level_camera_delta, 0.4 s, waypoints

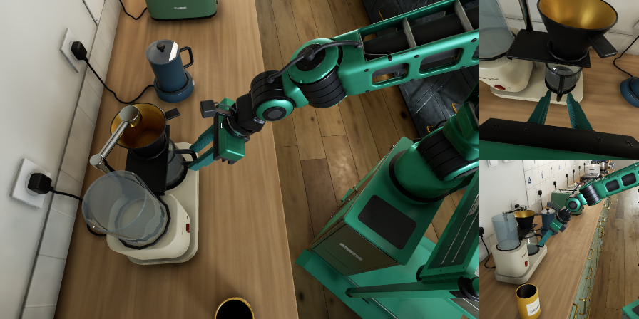R -120 585 302, -62 78 -3, -4 1 100, 40. Camera 697, -2 89 45, 100 2 0

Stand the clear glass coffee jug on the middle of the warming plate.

R556450502501500500548
